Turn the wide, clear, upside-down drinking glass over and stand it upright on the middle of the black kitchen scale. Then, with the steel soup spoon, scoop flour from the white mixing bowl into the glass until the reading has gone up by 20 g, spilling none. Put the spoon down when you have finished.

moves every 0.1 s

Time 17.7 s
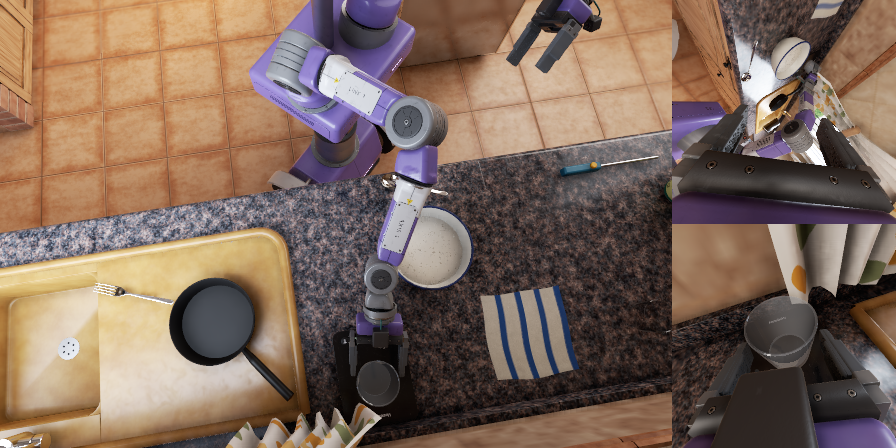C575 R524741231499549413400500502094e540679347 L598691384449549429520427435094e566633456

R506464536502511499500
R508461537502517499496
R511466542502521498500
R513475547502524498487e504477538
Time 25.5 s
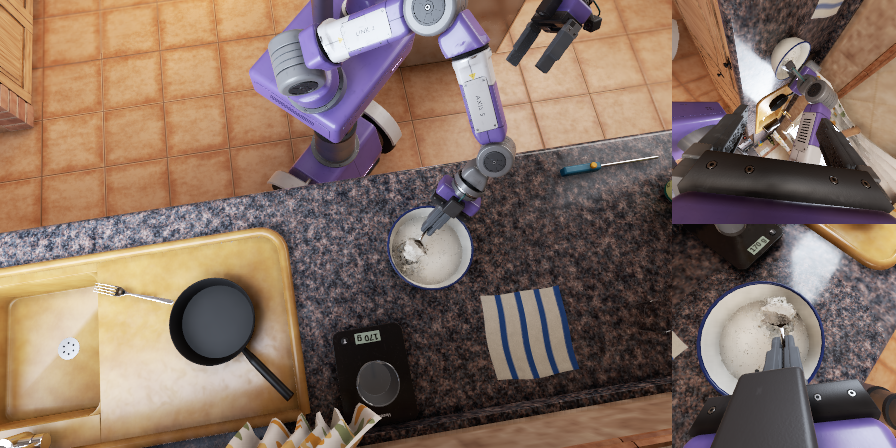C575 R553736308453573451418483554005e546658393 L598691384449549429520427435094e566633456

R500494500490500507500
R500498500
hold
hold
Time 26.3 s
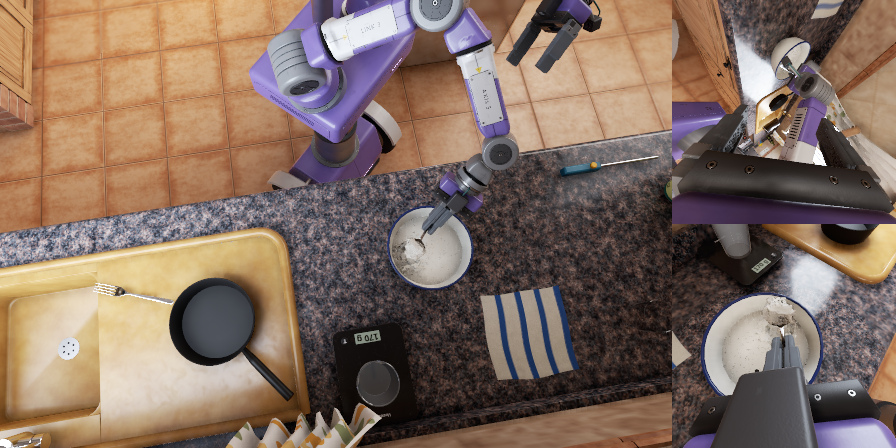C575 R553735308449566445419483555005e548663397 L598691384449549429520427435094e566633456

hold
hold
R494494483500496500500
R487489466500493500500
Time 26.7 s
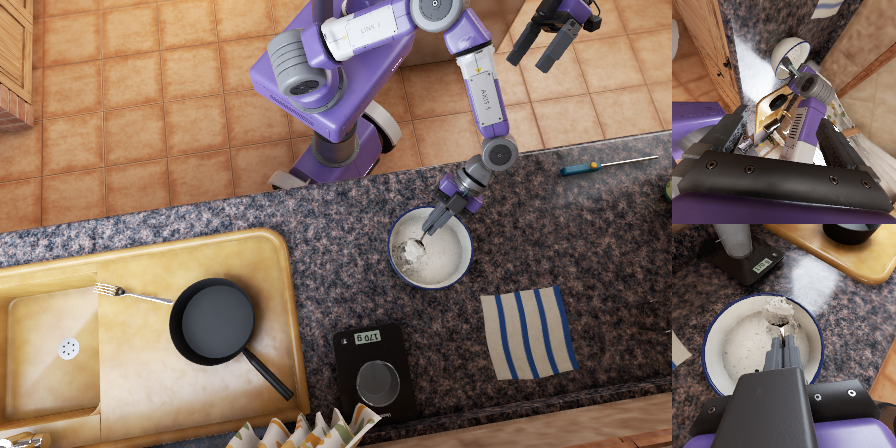C575 R552734305450566444417483554005e548662396 L598691384449549429520427435094e566633456

R483487458501492500500
R483488458500491500500
R483490459500491500500
R483493460501491500500
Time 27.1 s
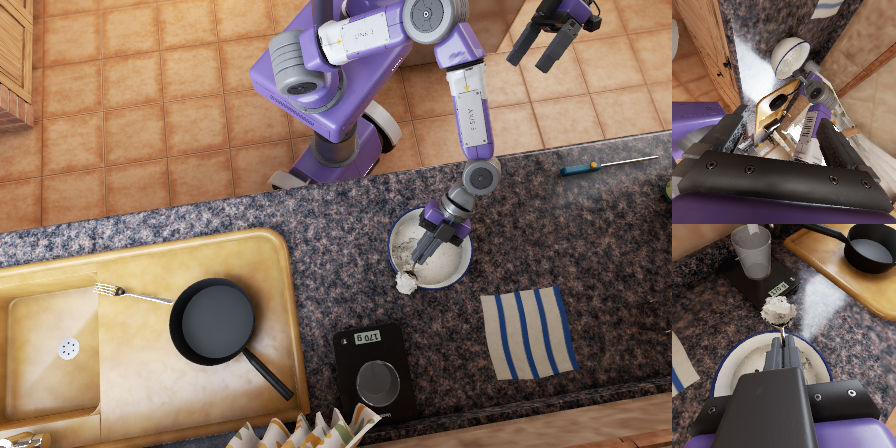C575 R545730290456566439412482544005e544657386 L598691384449549429520427435094e566633456

R481495458502491499500
R481497458503491499500
R481498458503491499500
R481498458503491499500
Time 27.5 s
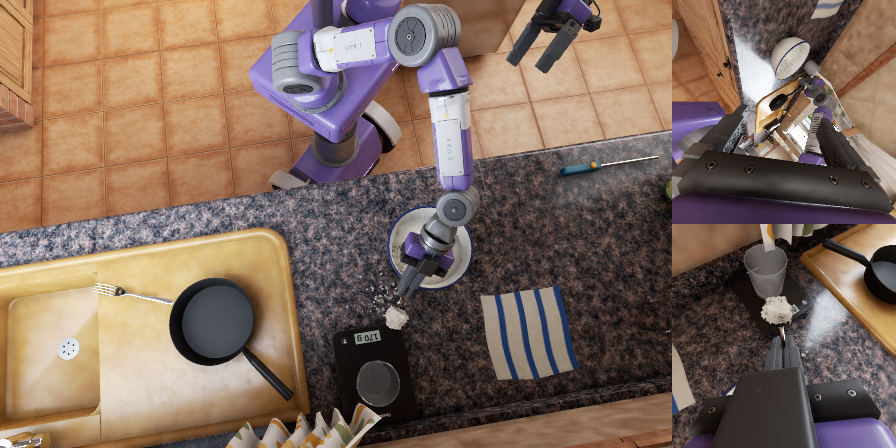C575 R536728269466570437406482530005e537653371 L598691384449549429520427435094e566633456

R480498458503491499500
R480499458503491499500
R481499458503491499500
R482499459504491500500
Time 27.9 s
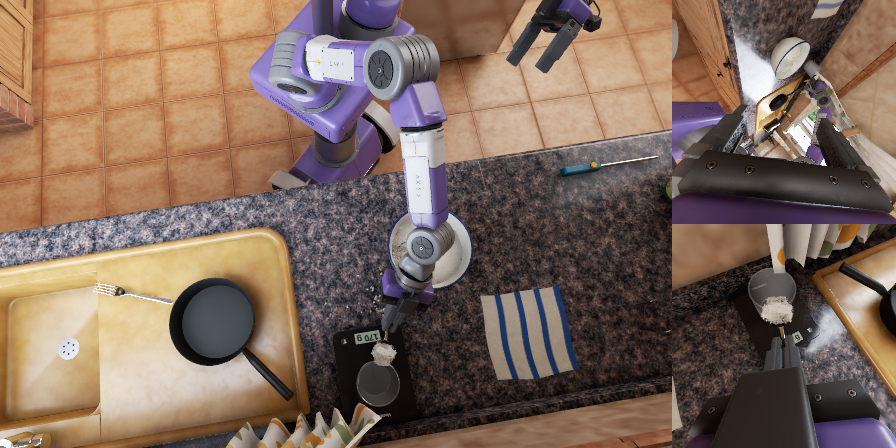C575 R528727251475573436403482516005e526652354 L598691384449549429520427435094e566633456

R483499465505491504500
R486499473506491509500
R493500484507492517500
R498501493509492524500
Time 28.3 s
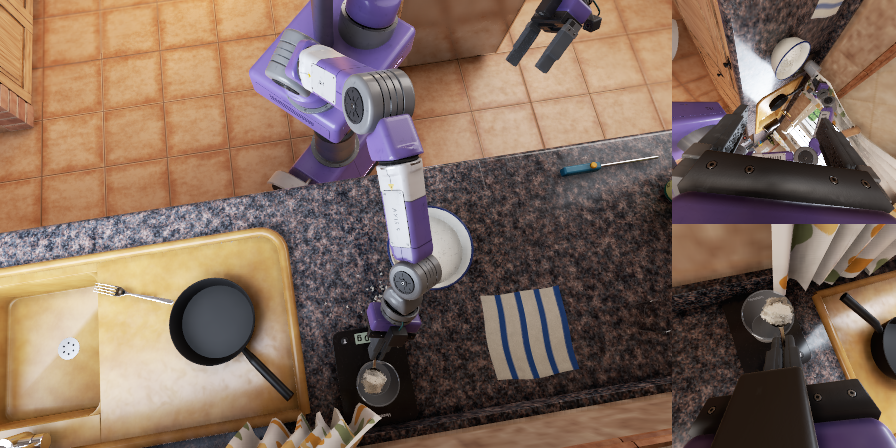C575 R521727239473576440405468502005e519657342 L597691384449549429520427435094e566633456

R501501498510492528500
R500501499510493530500
R500501499510493530500
R501502499509492530500
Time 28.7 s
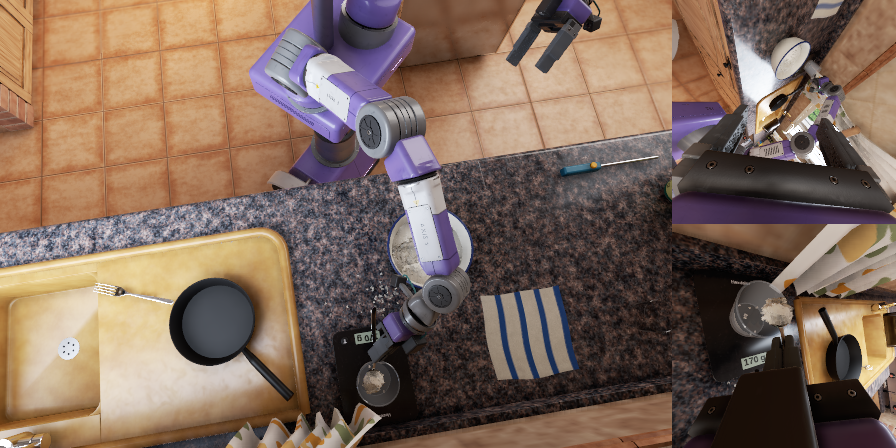C575 R522728239451569447424436486005e526671337 L597691384449549429520427435094e565633456

R501501499508490530500
R502500499506489530500
R501500499505489529500
R501500500505488529500
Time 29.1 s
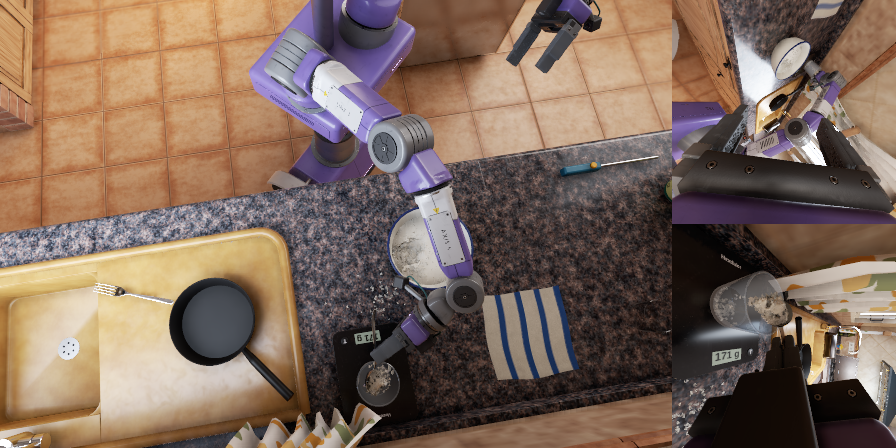C575 R522728238431546444467411467005e532683337 L598691384449549429520427435094e565633456

R501500500505487529500
R502500499505487529500
R502500499505488530500
R502500499504489528500
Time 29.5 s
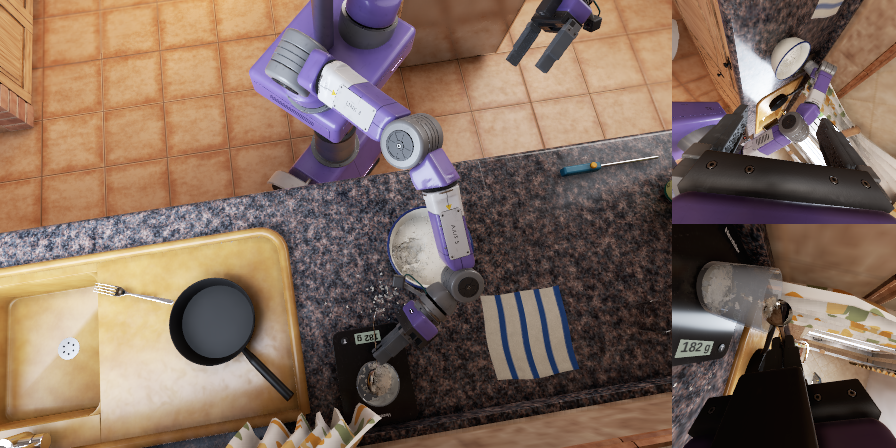C575 R523728238428520433514410458005e539689341 L598691384449549429520427435094e566633456

R502500500502493517500
R500500501501497506500
R500500500
hold
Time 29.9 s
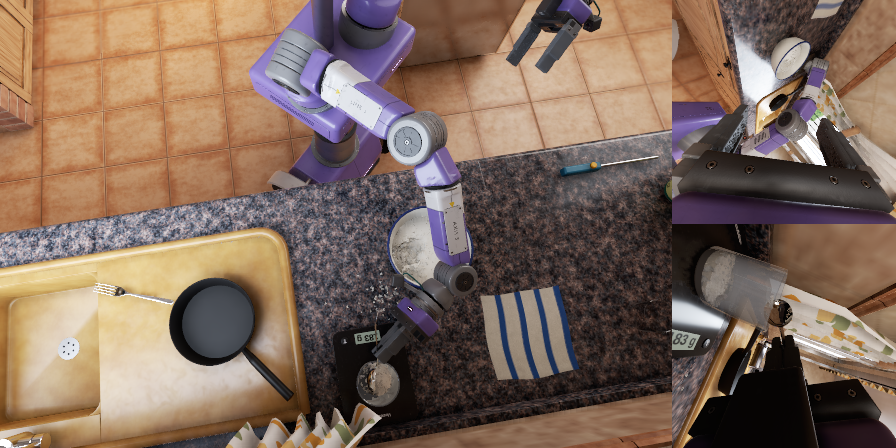C575 R523728238431510429531415457005e541691344 L598691384449549429520427435094e566633456

R500500500
hold
hold
hold
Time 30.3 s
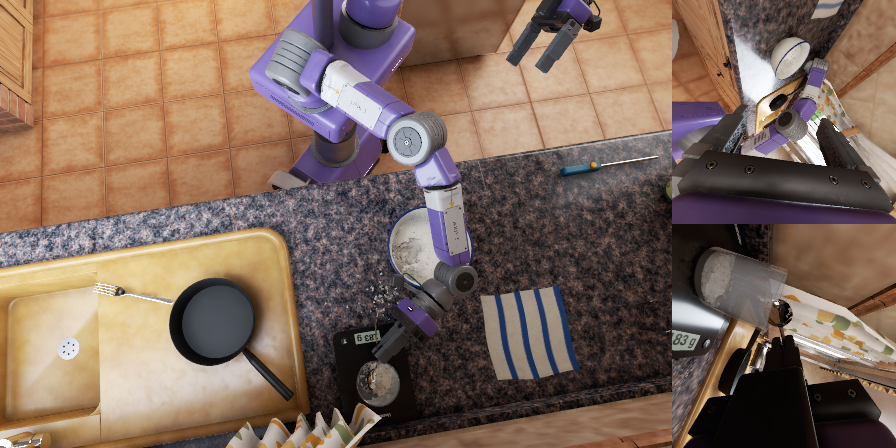C575 R523728238431510429531415457005e541691344 L598691384449549429520427435094e566633456

hold
hold
hold
hold
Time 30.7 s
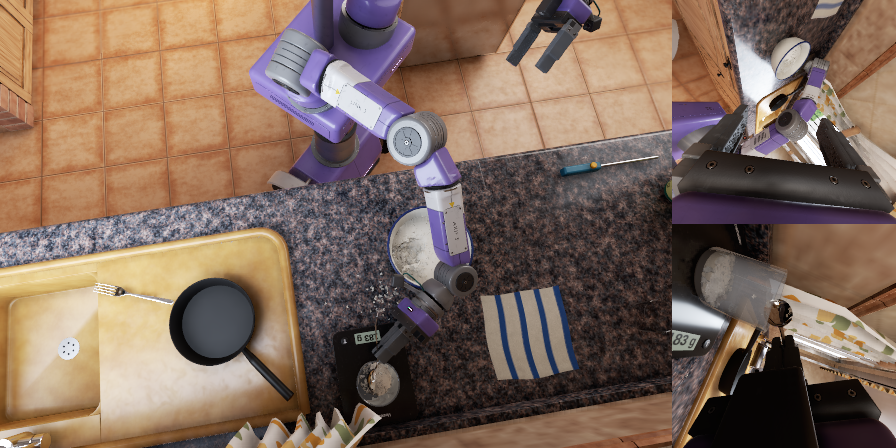C575 R523728238430511429531415457005e541691344 L598691384449549429520427435094e566633456

hold
hold
hold
hold
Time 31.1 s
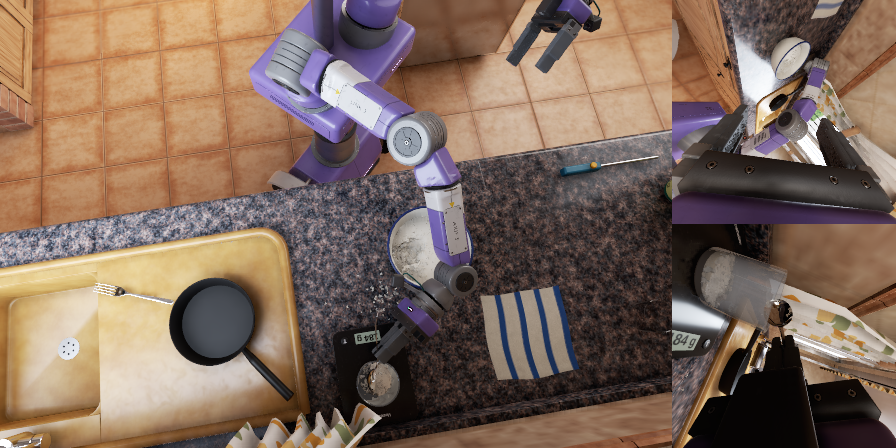C575 R523728238430511429531415457005e541691344 L598691384449549429520427435094e566633456

R502493498497506486500
R505487498495512472500
R506485500494515467500
R507487505494515467500
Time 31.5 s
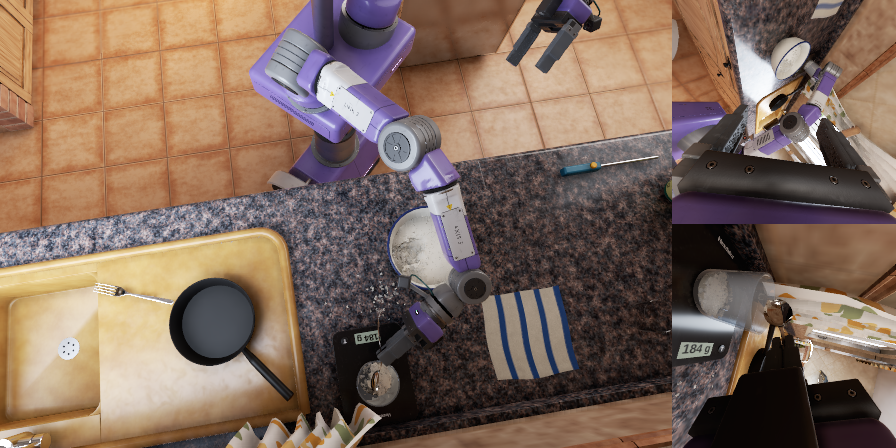C575 R525724237427529438496408461005e536687339 L598691384449549429520427435094e566633456

R510491515495514467500
R513494526497514466500
R517496535498514467500
R518498539499514470500
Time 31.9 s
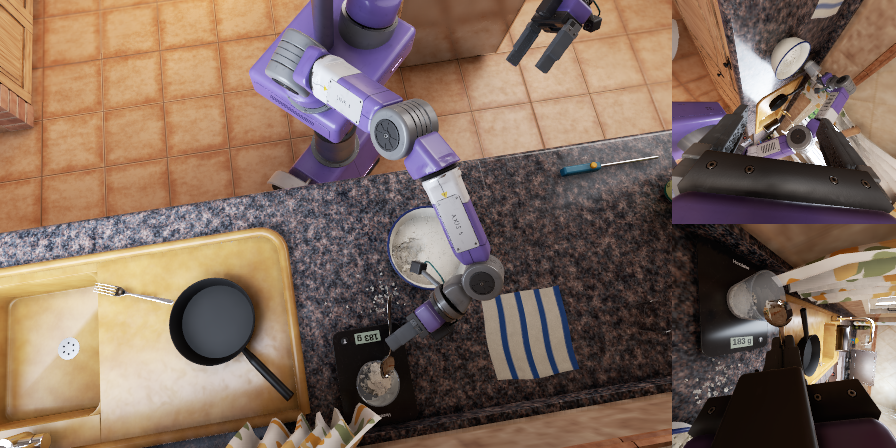C575 R530721247438560450445421473005e532673341 L598691384449549429520427435094e566633456

R521502543501513474500
R525504546503512478500
R529505550505512482500
R531506552507512485500
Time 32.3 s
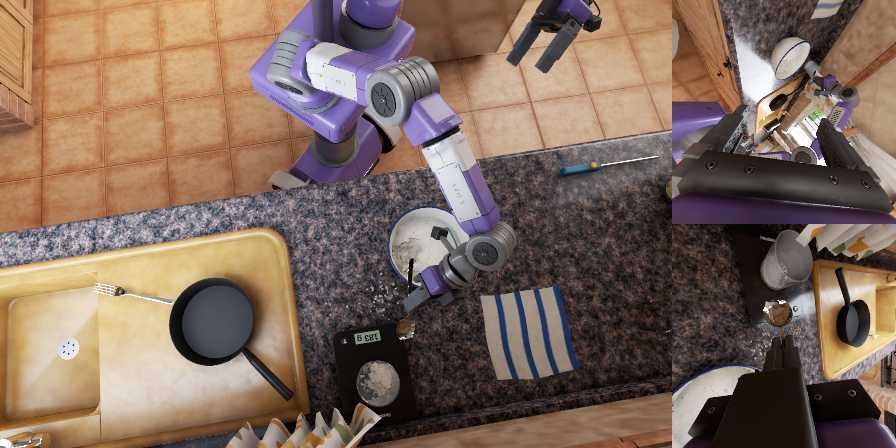C575 R541722267454580462418445484005e529658351 L597691384449549429520427435094e566633456

R531506552507511486500e500483520
R530506552507511486500e499483520
R530506553507511486500e496483519
R529506552507511486500e494484517
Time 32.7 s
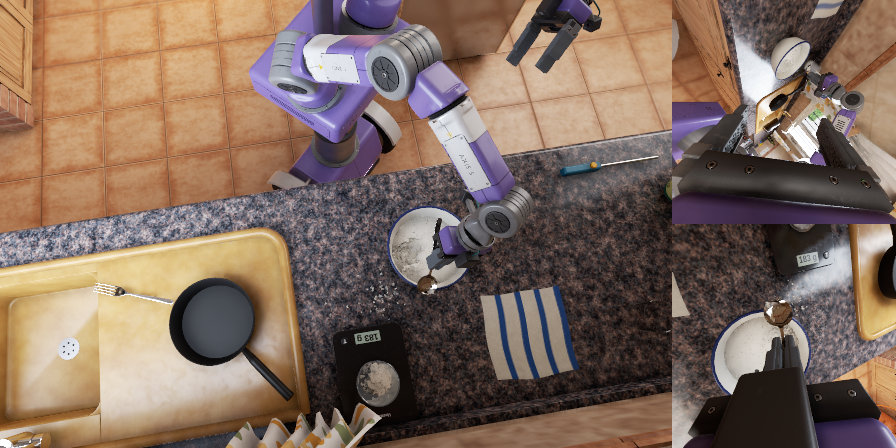C575 R554725289467592477406465494005e529651359 L598691384449549429520427435094e566632456

R529507551507511486500e493485516
R527508547508510486500e493487513
R520513534508508489500e495494504
R513519519509505492500e498502494
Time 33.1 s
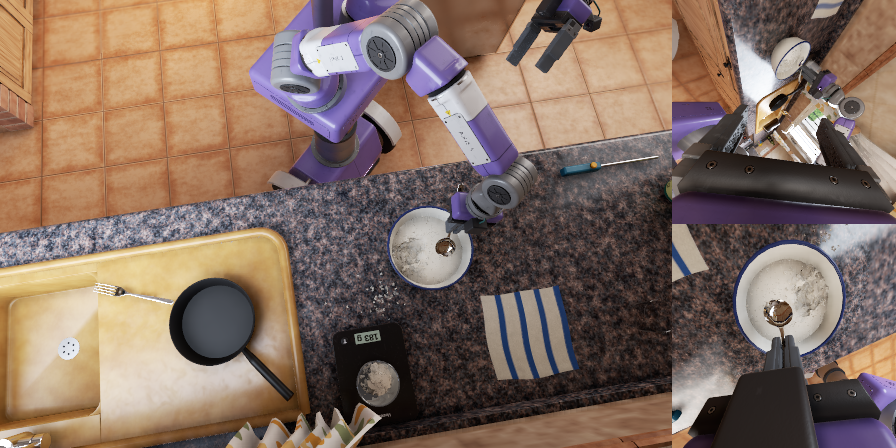C575 R566729309484598491401484506005e526646364 L598691384449549429520427435094e566632456

R505524503508503495500
R500525493507501497500
R498521489503500499500
R498516488
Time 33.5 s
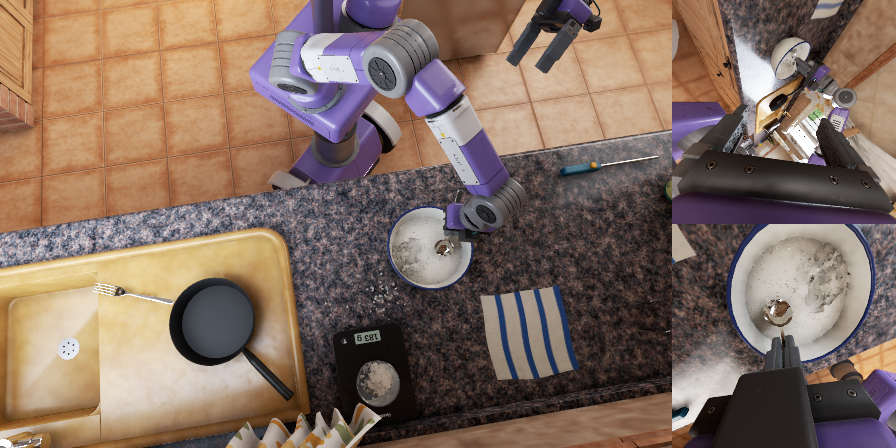C575 R567739308488599501401488507005e527650358 L598691384449549429520427435094e566633456

R498515489498499501500
R498514489496500501500
R498512491492500501500
R498510493489500502500
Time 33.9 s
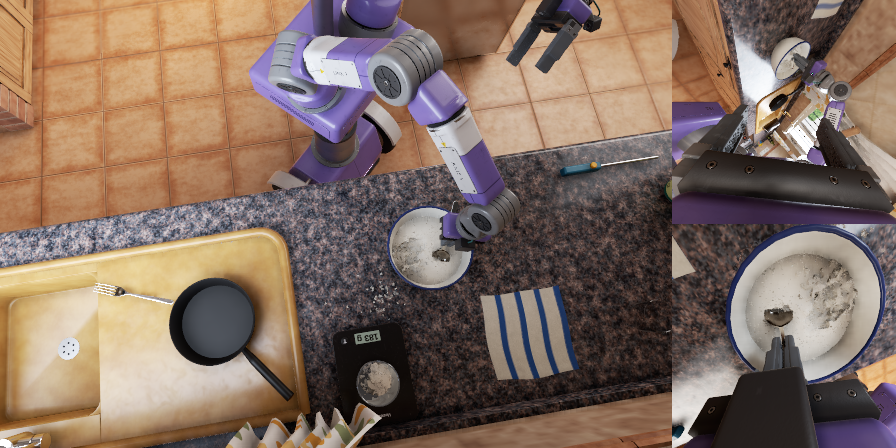C575 R566744303487599496401487507005e530653357 L598691384449549429520427435094e566633456

R499505495486500503500
R500501496485500503500
R500494498484500503500
R499487500483500503500
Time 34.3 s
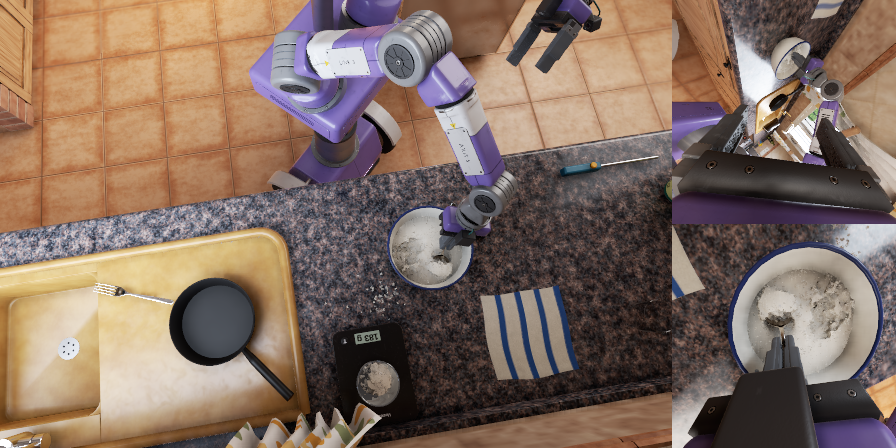C575 R565745301483595473402485511005e534652367 L598691384449549429520427435094e566633456

R500484502482500503500
R500486502481500504500
R501488502480500504500
R501489501480500504500
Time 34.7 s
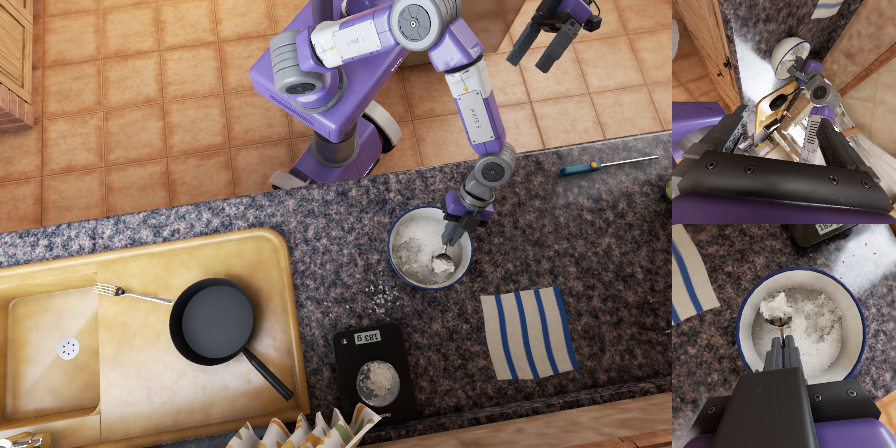C575 R565739302478583449402484515005e540652383 L598691384449549429520427435094e566633456

R500489501480500504500
R500489500481500504500
R500493500488500503500
hold
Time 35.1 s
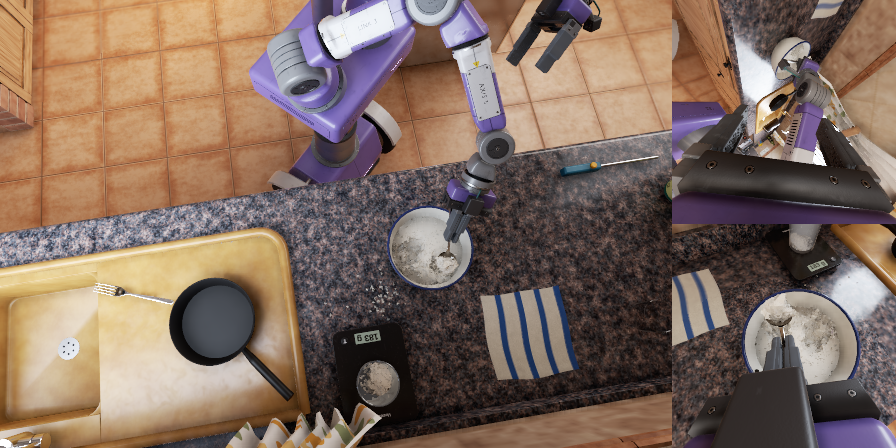C575 R566735302474566430403483519005e546659399 L598691384449549429520427435094e566633456

R499500499
R499500499500500500500
R500500500
hold
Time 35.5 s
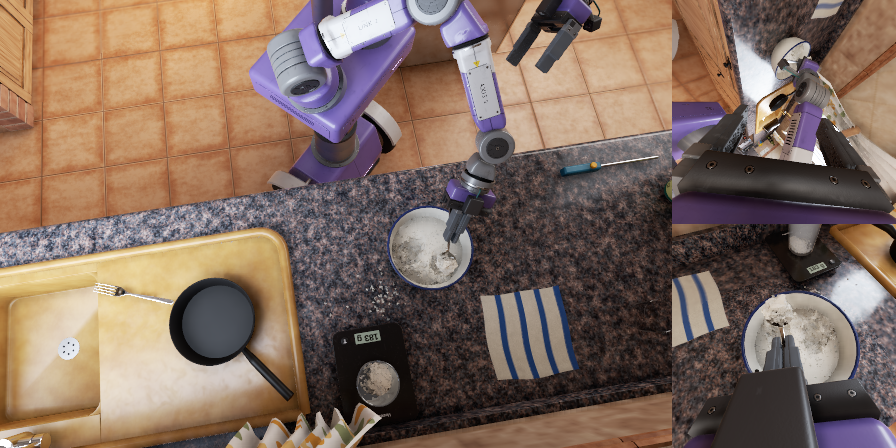C575 R565735302474566429403482519005e546659399 L598691384449549429520427435094e566633456

hold
hold
hold
hold
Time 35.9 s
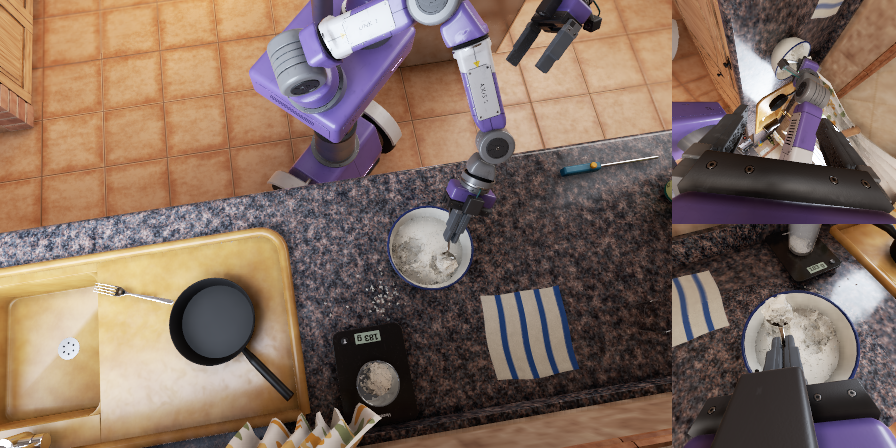C575 R565735302474566429403482519005e546659399 L598691384449549429520427435094e566633456

R491495486
R482489471500499500500
R477488463500498500500
R477488463500498500500
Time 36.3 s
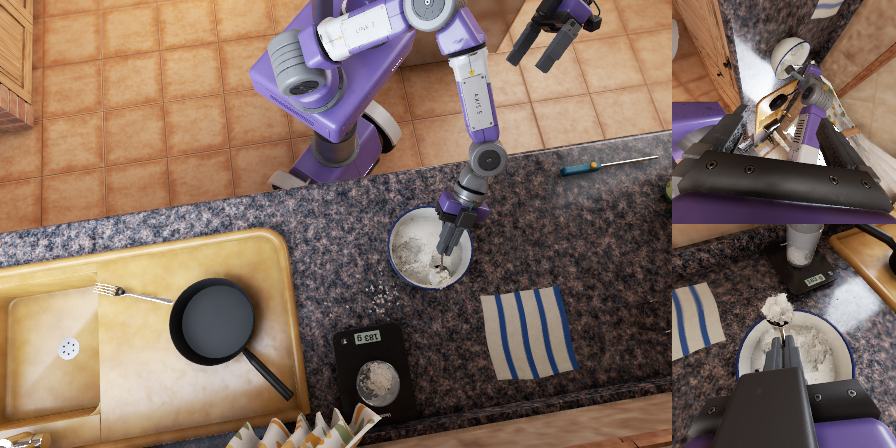C575 R559732292475566429403482518005e544656392 L598691384449549429520427435094e566633456

R477490464501498500500
R477492465501498499500
R475495464502498499500
R475496464502498500500
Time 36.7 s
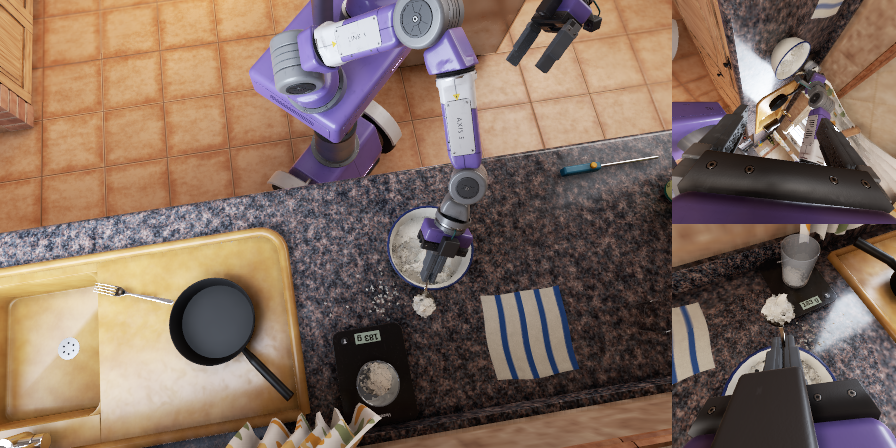C575 R550729279477567430403483515005e539652379 L598691384449549429520427435094e566633456

R475498464503498500500
R475499464503498499500
R473498463503498499500
R474498463503498500500
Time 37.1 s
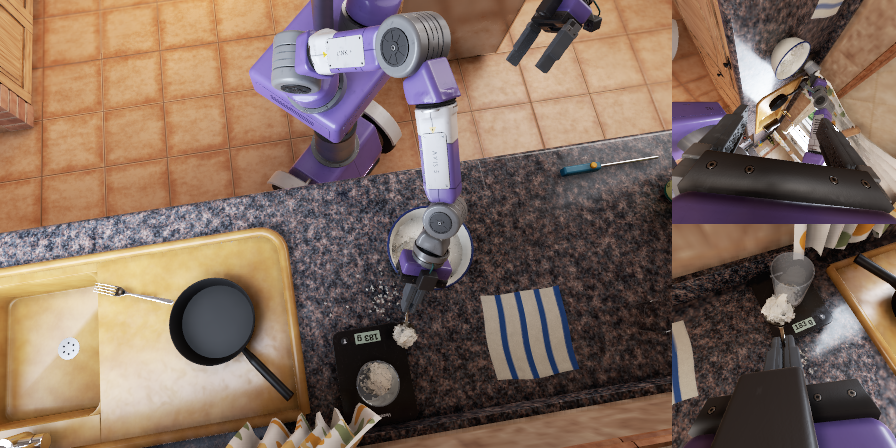C575 R538728261480571433402483511005e531650364 L598691384449549429520427435094e566633456

R474499463503498500500
R475499464503499500500
R476499466503498501500
R478499469504497503500
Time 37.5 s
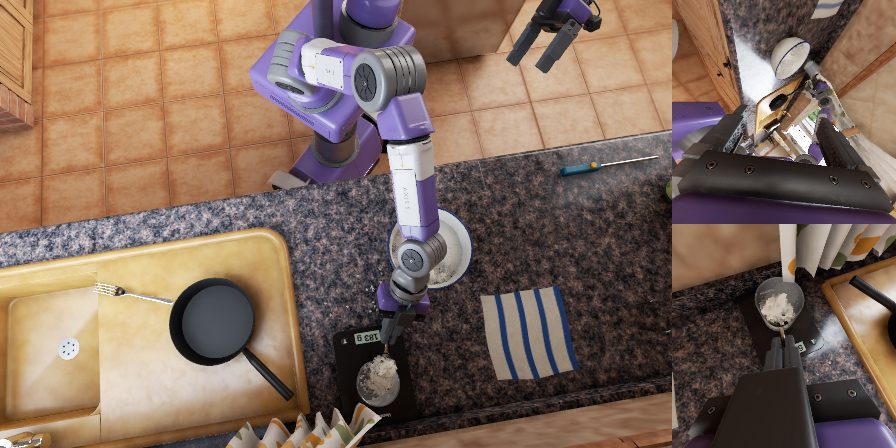C575 R527727246481574436402481508005e521652349 L598691384449549429520427435094e566633456

R483499478506496510500
R490500486507495517500
R497501494508494523500
R500501498509493527500
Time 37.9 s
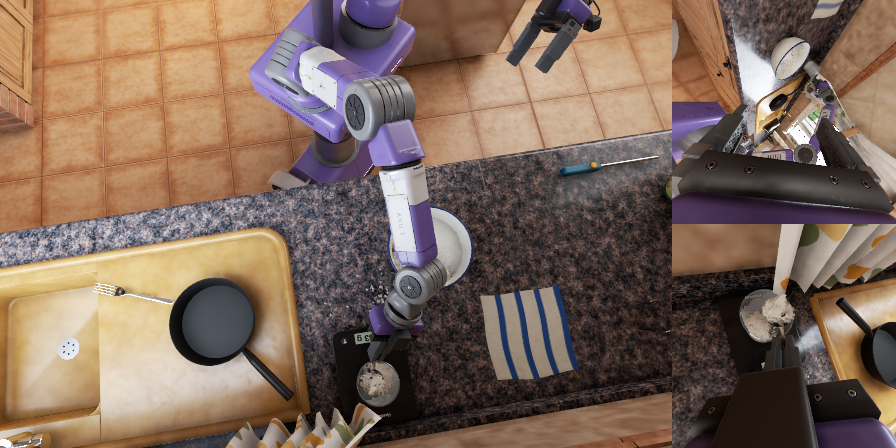C575 R521727239471575441407464500005e520659341 L597691384449549429520427435094e566633456

R501501499510493529500
R500502499510493528500
R501502499508493527500
R501501499507492526500
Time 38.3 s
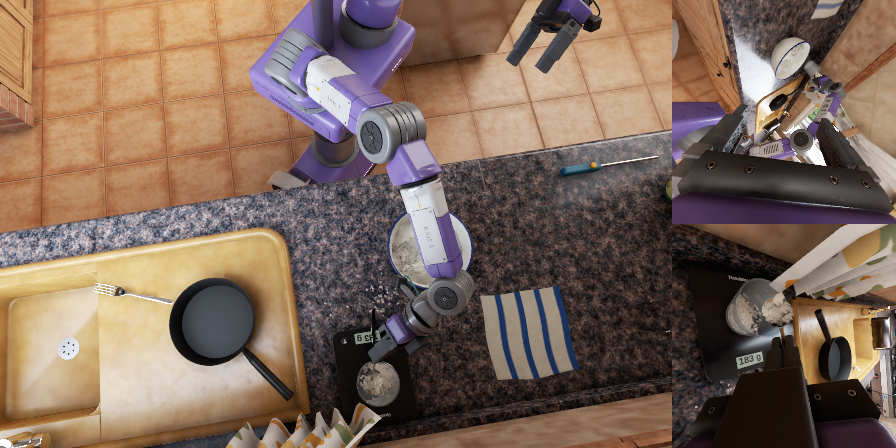C575 R522728238445565448434428481005e526673337 L598691384449549429520427435094e566633456

R501500499506492525500
R500499499504492522500
R501500500502495513500
hold
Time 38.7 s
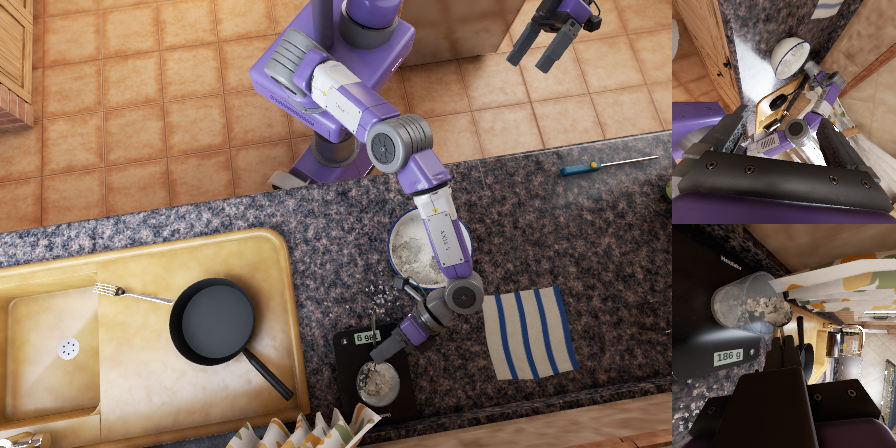C575 R522728238433550445460413470005e531681336 L598691384449549429520427435094e566633456

hold
R499500500500500500500
hold
hold
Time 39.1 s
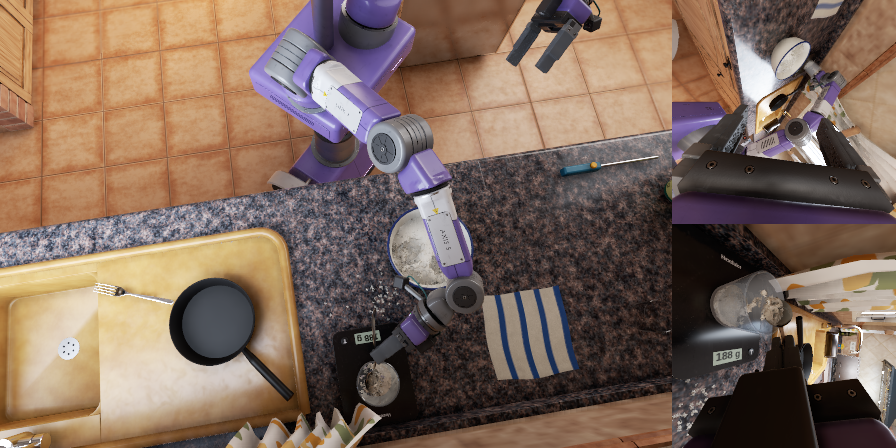C575 R522728238433550445461413469005e531682336 L598691384449549429520427435094e566633456

hold
hold
hold
hold
